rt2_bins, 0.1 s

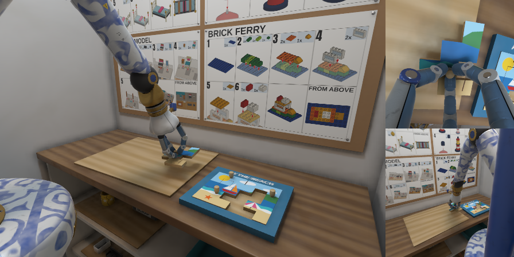R 514 223 85, 36 10 -93, 26 -97 0, 9, tips 0 -12 146, 10 6 146, -11 7 146. Base. Camera 281 -382 350, 42 86 -28, 90 -44 -1

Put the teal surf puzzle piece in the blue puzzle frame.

0 129 125 130 128 129 128 255 128 128 128 128 128 128 128 128 128 128 128 128
